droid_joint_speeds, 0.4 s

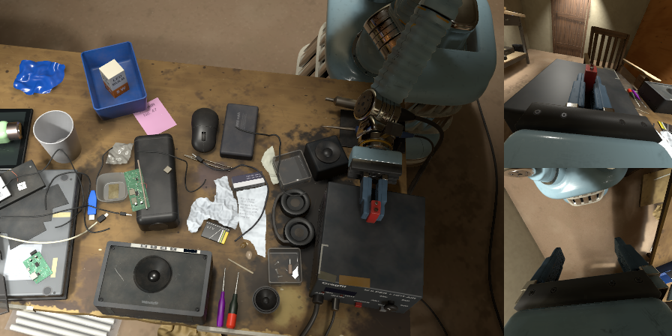R joints -87 23 -51 64 2 114 38, 313 6 294, 0 0 -100, 0 100 0, 94. L joints 36 -12 -34 124 -159 48 -28, 140 767 146, 3 100 -2, 100 -3 0, 16. Torso joints 235. Camera 349 1194 1092, 2 -46 -89, -99 -10 3

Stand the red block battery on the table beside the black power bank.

[0.00, 0.00, 0.00, 0.00, 0.00, 0.00, 0.00, 0.00, 0.01, -0.24, 0.35, 0.13, 0.41, 0.08, -0.46, 1.00, 0.000]
